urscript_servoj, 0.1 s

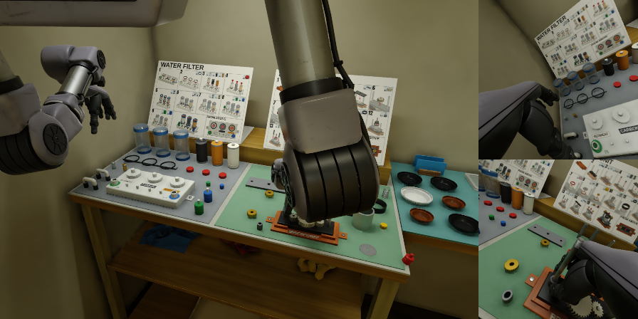R joints -32 13 98 14 -28 21, 274 -328 45, 5 24 -97, 96 -26 -2, 1, tips 15 35 124, 21 59 125, 5 45 63, -12 43 55, -28 41 51. L joints -5 -12 117 -9 -74 -5, 436 224 236, 0 0 -100, -100 0 0, 96, tips 15 12 123, 26 -105 124, 5 -106 125, -16 -106 122, -40 -102 103. Torso joints 720. Base. Camera -415 -207 569, 88 2 -47, 3 -100 1
servoj([-0.5525, 0.2308, 1.7029, 0.2511, -0.4802, 0.3588]) # right
rq_move(252) # right
set_thumb([0.015, 0.035, 0.124]) # right
set_index([0.021, 0.059, 0.125]) # right
set_middle([0.005, 0.045, 0.063]) # right
set_ring([-0.012, 0.043, 0.055]) # right
set_little([-0.028, 0.041, 0.051]) # right
servoj([-0.0944, -0.2037, 2.0418, -0.1565, -1.2940, -0.0957]) # left
rq_move(0) # left
set_thumb([0.015, 0.012, 0.123]) # left
set_index([0.026, -0.105, 0.124]) # left
set_middle([0.005, -0.106, 0.125]) # left
set_ring([-0.016, -0.106, 0.122]) # left
set_little([-0.040, -0.102, 0.103]) # left
set_torso([0.720])
set_base([0.000, 0.000, 0.0000])

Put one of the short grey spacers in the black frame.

servoj([-0.5443, 0.2255, 1.6827, 0.2524, -0.4693, 0.3508]) # right
rq_move(255) # right
set_thumb([0.018, 0.048, 0.120]) # right
set_index([0.020, 0.046, 0.120]) # right
set_ring([-0.012, 0.042, 0.056]) # right
servoj([-0.0941, -0.2030, 2.0417, -0.1554, -1.2946, -0.0952]) # left
set_base([0.000, 0.000, 0.0002])
